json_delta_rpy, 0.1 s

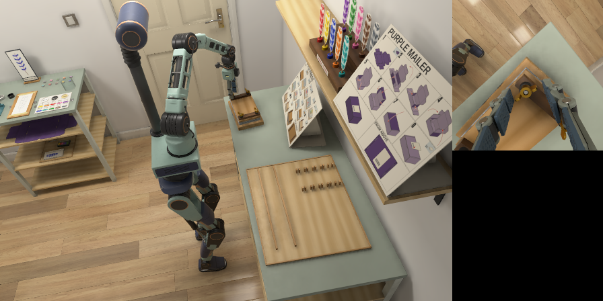R 340 460 109, 0 0 -100, 46 89 0, 50. Base. Camera 211 -1180 1399, 1 68 -73, 98 -15 -12

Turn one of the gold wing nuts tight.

{"arm": {"position": {"x": -0.4, "y": -0.4, "z": 0.0}, "rotation": {"roll": 0.0, "pitch": 0.0, "yaw": 2.7}, "grip": 0.34}}
